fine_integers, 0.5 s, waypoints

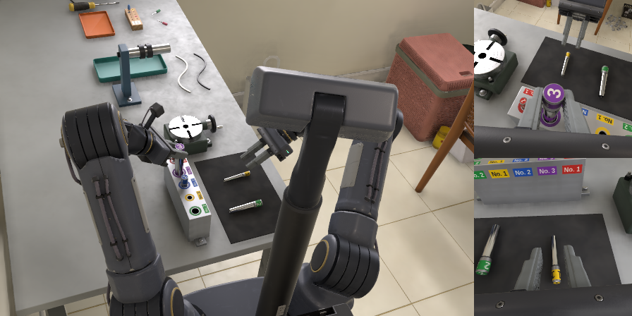R 546 -171 65, -11 81 -57, 99 14 0, 26. L 517 38 173, 27 -73 -63, -94 -34 0, 23. Camera -427 268 1120, 66 -27 -70, -30 -95 9
54568,-17093,6476,-15052,-17329,-7901,2643,51726,3813,17255,20211,-14101,9580,2350

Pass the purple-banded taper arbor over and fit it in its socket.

54565,-17083,6483,-15051,-17329,-7900,2643,51670,3778,12251,20200,-14088,9586,0
